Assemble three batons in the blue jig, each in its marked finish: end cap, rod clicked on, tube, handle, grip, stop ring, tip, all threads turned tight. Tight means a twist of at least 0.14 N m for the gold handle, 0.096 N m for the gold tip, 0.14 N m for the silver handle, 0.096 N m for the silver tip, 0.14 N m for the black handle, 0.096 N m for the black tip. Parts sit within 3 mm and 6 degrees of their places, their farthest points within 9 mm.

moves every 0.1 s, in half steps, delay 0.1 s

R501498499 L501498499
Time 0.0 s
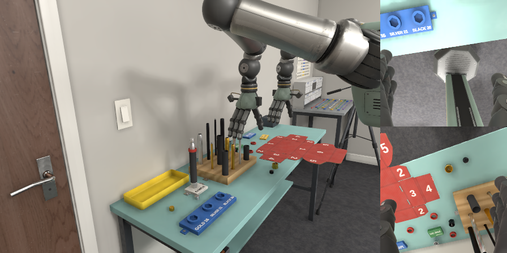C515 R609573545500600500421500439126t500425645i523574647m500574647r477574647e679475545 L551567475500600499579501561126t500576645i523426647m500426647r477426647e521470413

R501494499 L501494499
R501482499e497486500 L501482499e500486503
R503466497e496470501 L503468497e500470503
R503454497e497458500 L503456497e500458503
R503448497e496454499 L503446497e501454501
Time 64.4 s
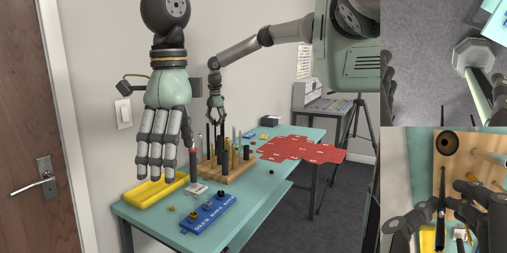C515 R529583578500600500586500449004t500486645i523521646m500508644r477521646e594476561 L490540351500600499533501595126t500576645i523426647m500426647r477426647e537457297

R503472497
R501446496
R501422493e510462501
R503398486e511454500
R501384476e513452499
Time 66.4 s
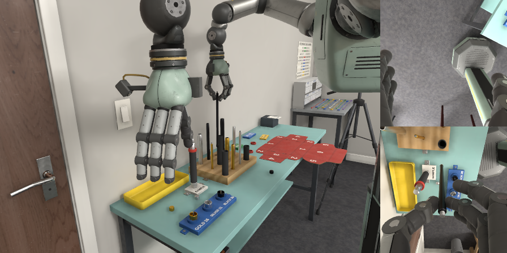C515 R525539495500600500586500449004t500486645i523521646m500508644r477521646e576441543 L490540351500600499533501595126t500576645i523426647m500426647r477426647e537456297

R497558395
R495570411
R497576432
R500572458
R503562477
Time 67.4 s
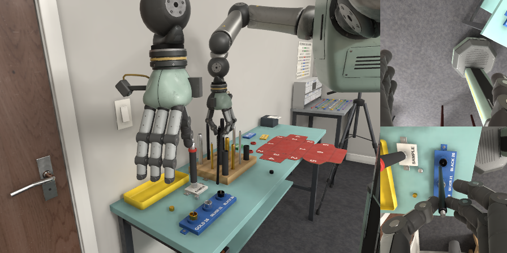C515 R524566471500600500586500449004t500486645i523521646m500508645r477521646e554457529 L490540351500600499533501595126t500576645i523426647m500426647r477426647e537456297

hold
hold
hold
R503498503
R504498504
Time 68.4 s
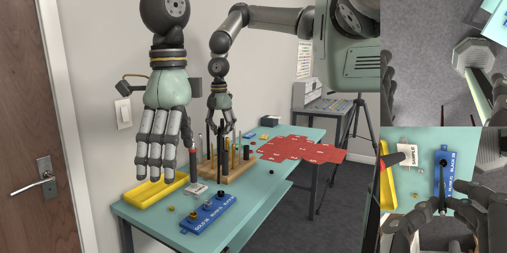C515 R524566472500600500586500449004t500486645i523521646m500508645r477521646e554457529 L490540351500600499533501595126t500576645i523426647m500426647r477426647e537456297

R504506501499500499500
R504510501
R504514501499500499500
R504516501499500499500
R506514503500500497500
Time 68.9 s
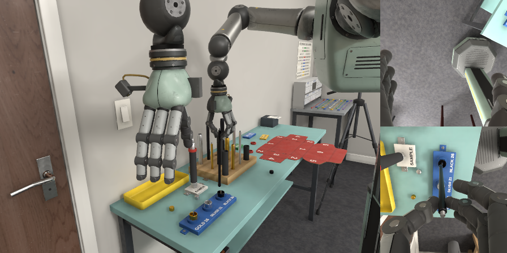C515 R524569472502600498586498449004t500486645i523521646m500508645r477521646e554460530 L490540351500600499533501595126t500576645i523426647m500426647r477426647e537456297

R506512503500500497500
R504508501499500499500
R504504501
hold
hold
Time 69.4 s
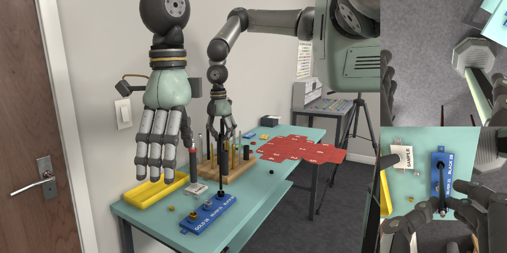C515 R524572472503600498586496449004t500486645i523521646m500508645r477521646e553461529 L490540351500600499533501595126t500576645i523426647m500426647r477426647e537456297

hold
R504498501
R506498506
R506502506
R506506503
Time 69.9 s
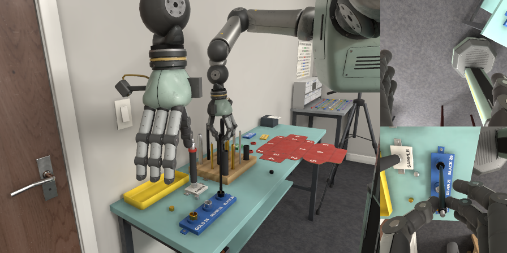C515 R525572473503600498586496449004t500486645i523521646m500508645r477521646e554461530 L490540351500600499533501595126t500576645i523426647m500426647r477426647e537456297

R504508501
R504510501
R504498501
hold
R501498501
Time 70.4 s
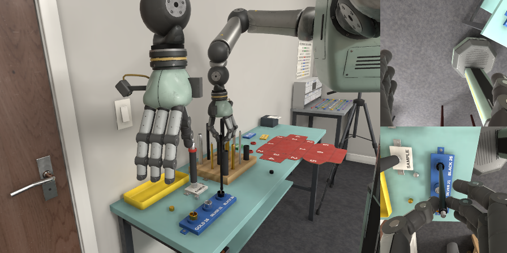C515 R525573473503600498586496449004t500487645i523521646m500509645r477521646e554462530 L490540351500600499533501595126t500576645i523426647m500426647r477426647e537456297

hold
hold
hold
hold
R503494500
R503492500
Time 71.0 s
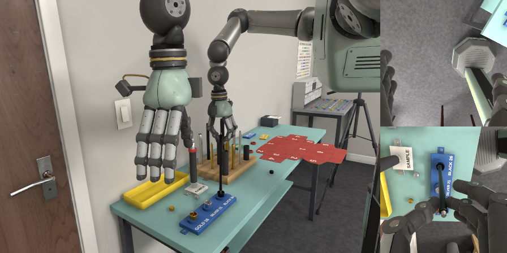C515 R525573472503600498586496449004t500487645i523521646m500509645r477521646e554462530 L490540351500600499533501595126t500576645i523426647m500426647r477426647e537456297

R503492503
hold
hold
R503498500
hold
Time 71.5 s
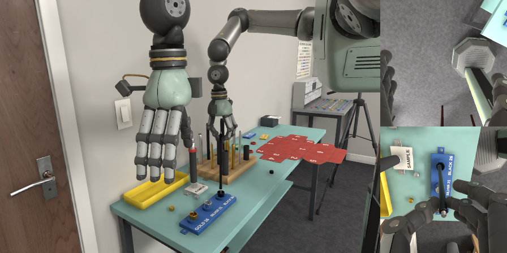C515 R525572473503600498586496449004t500487645i523521646m500509645r477521646e554462530 L490540351500600499533501595126t500576645i523426647m500426647r477426647e537456297

hold
R503498497
R504500493
R503504494
R503508497
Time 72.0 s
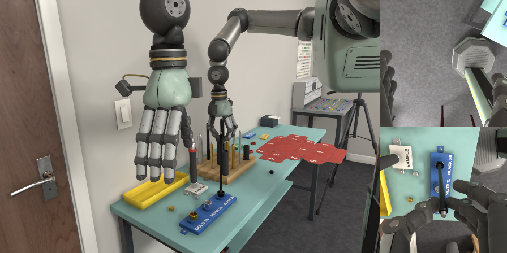C515 R525573471503600498586496449004t500487645i523521646m500509645r477521646e553462529 L490540351500600499533501595126t500576645i523426647m500426647r477426647e537456297

R503508500
R504498501
hold
hold
hold
hold
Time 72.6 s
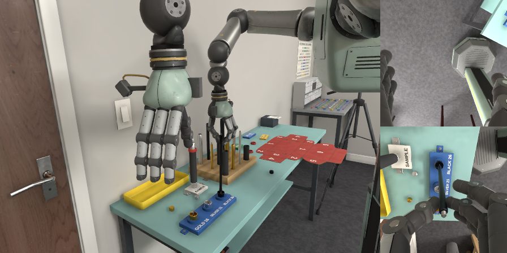C515 R525573471503600498586496449004t500487645i523521646m500509645r477521646e553462529 L490540351500600499533501595126t500576645i523426647m500426647r477426647e537456297

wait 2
R503496503
hold
R503494503
R503494500
R503494500
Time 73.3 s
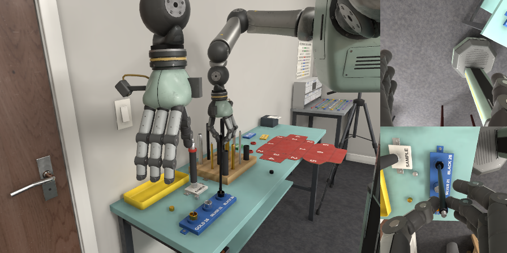C515 R525572471503600498586496449004t500487645i523521646m500509645r477521646e553462529 L490540351500600499533501595126t500576645i523426647m500426647r477426647e537456297

hold
hold
hold
hold
R506500506
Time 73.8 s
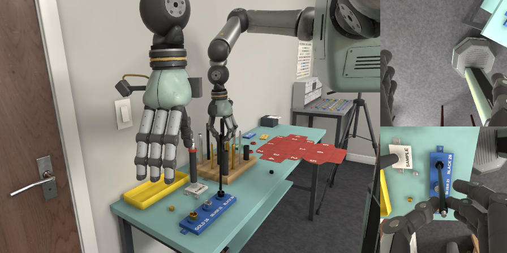C515 R525572471503600498586496449004t500487645i523521646m500509645r477521646e553462529 L490540351500600499533501595126t500576645i523426647m500426647r477426647e537456297

R506502506
R504504504
R503508503
R503510503
R504498501
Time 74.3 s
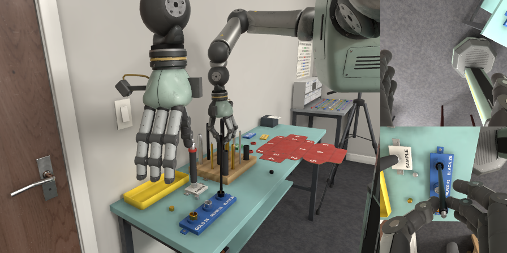C515 R525573472503600498586496449004t500487645i523521646m500509645r477521646e553463530 L490540351500600499533501595126t500576645i523426647m500426647r477426647e537456297

R504496501
hold
hold
hold
hold
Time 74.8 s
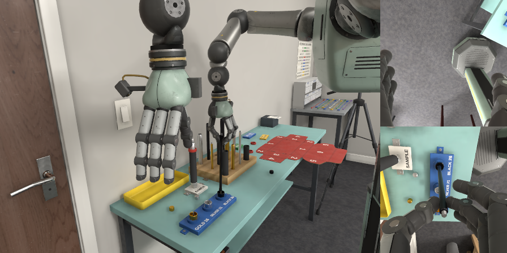C515 R525573472503600498586496449004t500487645i523521646m500509645r477521646e553463530 L490540351500600499533501595126t500576645i523426647m500426647r477426647e537456297

R504494501
R504492501
R503492503
R501492501
hold
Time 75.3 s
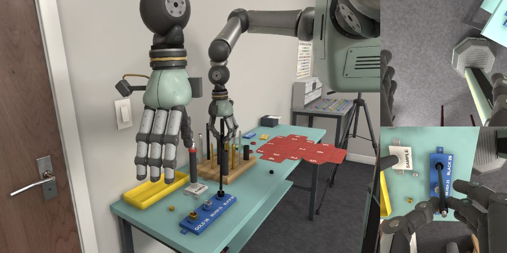C515 R526572472503600498586496449004t500487645i523521646m500509645r477521646e554462530 L490540351500600499533501595126t500576645i523426647m500426647r477426647e537456297

hold
hold
R504498499
R504498496
R504502496
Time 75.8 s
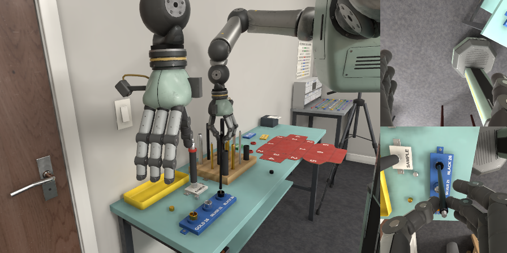C515 R526572472503600498586496449004t500487645i523521646m500509645r477521646e553462530 L490540351500600499533501595126t500576645i523426647m500426647r477426647e537456297

R504506499
R504508501
R503510503
R504498501
R504496501
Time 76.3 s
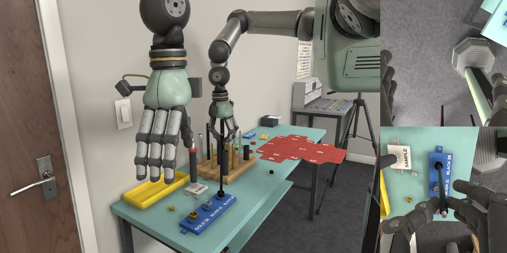C515 R526573471503600498586496449004t500487645i523521646m500509645r477521646e553463530 L490540351500600499533501595126t500576645i523426647m500426647r477426647e537456297

hold
hold
hold
hold
hold
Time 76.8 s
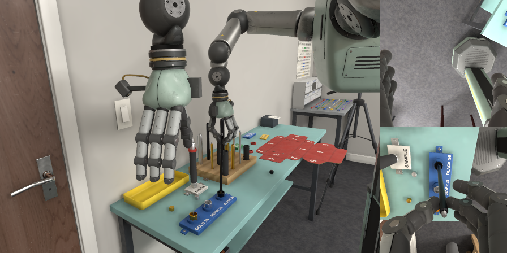C515 R526573471503600498586496449004t500487645i523521646m500509645r477521646e553463530 L490540351500600499533501595126t500576645i523426647m500426647r477426647e537456297

R503496503
R503494503
R503492500
R503494500
hold
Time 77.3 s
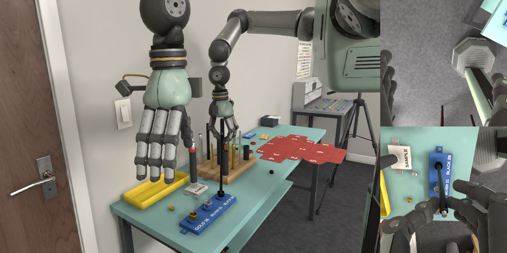C515 R526572471503600498586496449004t500487645i523521646m500509645r477521646e553462530 L490540351500600499533501595126t500576645i523426647m500426647r477426647e537456297

hold
R503496503
R499496504499500499500
hold
R500498503499500499500
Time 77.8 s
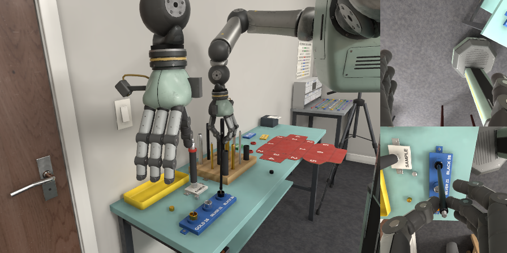C515 R525572471504600498586496449004t500487645i523521646m500509645r477521646e553462530 L490540351500600499533501595126t500576645i523426647m500426647r477426647e537456297

R500498503499500499500
R499498504499500499500
R499498504499500499500
R499498504
hold
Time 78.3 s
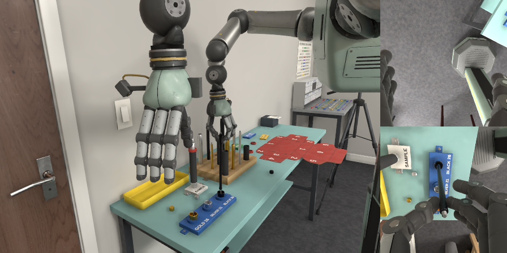C515 R524572472505600496586494449004t500487645i523521646m500509645r477521646e554463530 L490540351500600499533501595126t500576645i523426647m500426647r477426647e537456297

hold
hold
hold
hold
hold
